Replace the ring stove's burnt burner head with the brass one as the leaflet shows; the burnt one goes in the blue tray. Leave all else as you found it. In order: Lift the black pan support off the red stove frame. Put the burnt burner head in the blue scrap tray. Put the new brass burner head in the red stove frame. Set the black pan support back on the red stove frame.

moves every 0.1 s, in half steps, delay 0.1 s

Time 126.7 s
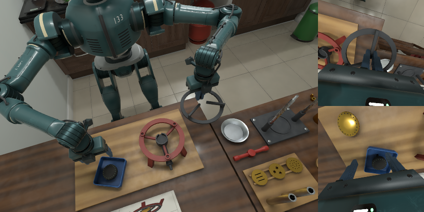C556 R429658304500600499596500529082e360600336 L531644357500600501596500529008e566598424

R441506572
R446506567
R460504551
R475504531502500498500
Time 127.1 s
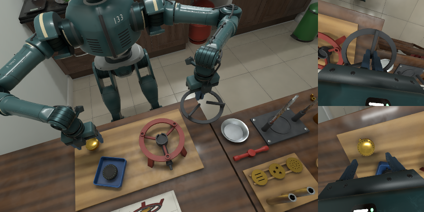C556 R417659319500600499596500529082e345601342 L531644357500600501596500529008e566598424

R488502514
R495500505502500500500
hold
hold
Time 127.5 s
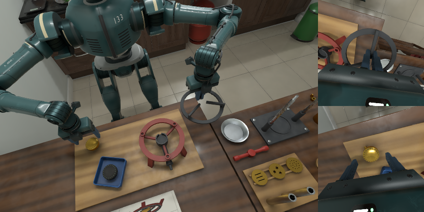C556 R413659323500600500596500529082e341601344 L531644357500600500596500529008e566598424

hold
hold
R500502498
hold
hold
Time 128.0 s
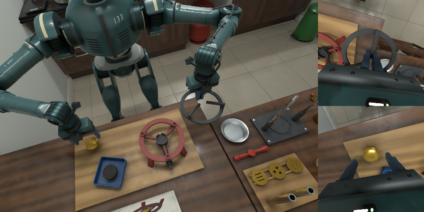C556 R413660322500600500596500529082e341601344 L531644357500600500596500529008e566598424

hold
R498514498
R499530494
R499540496
R500542498
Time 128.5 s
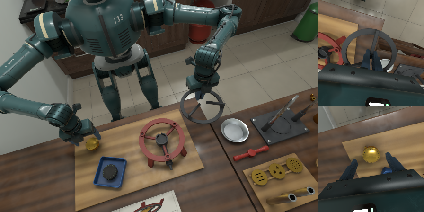C556 R413663322500600500596500529082e341602344 L531644357500600500596500529008e566598424

R500536500
R500528500
R500514500
hold
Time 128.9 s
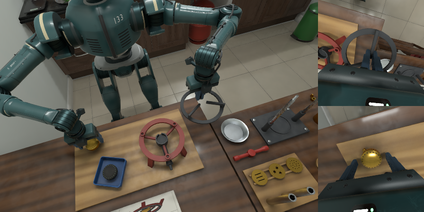C556 R413670321500600500596500529082e342605344 L531644357500600500596500529008e566598424

hold
R498500500500500500462
hold
hold
